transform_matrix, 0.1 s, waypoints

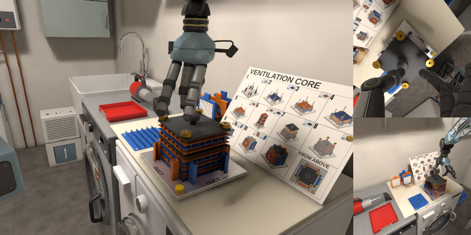R 559 -172 222, 0 0 -100, -93 -36 0, 34, tips 0 -30 175, 30 124 157, 0 27 178, -30 125 156. Base. Camera 92 -519 402, 71 60 -36, 65 -76 3
matrix: 0.355 -0.935 -0.002 0.559 -0.935 -0.355 0.005 -0.172 -0.005 0.000 -1.000 0.222; gripper: 0.034; thumb: 0.000 -0.030 0.175; index: 0.030 0.124 0.157; middle: 0.000 0.027 0.178; ring: -0.030 0.125 0.156
base: 0.000 0.000 0.000

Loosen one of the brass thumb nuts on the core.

matrix: -0.340 -0.941 0.001 0.513 -0.941 0.340 0.009 -0.202 -0.009 0.002 -1.000 0.210; middle: 0.000 0.029 0.178; ring: -0.030 0.126 0.156
